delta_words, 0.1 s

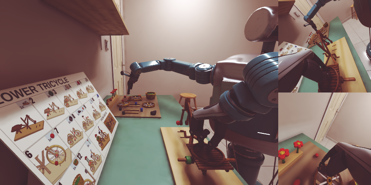R -85 252 983, -26 97 -2, 1 2 100, 6, tips 15 32 124, 16 62 125, 7 44 66. L 177 229 307, 0 100 0, 49 0 -87, 0, tips 15 -37 124, 16 -56 126, 6 -44 74. Base. Camera 1121, 0 25 97, 100 1 0

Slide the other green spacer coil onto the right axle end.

R right 12 up 11 near 1 tipnear 2 ccw 9 tipright 4 close 6t500506499i501495499m500500500 L down 5 near 1 tipaway 0t500501500i499496501m500500499 B500500500
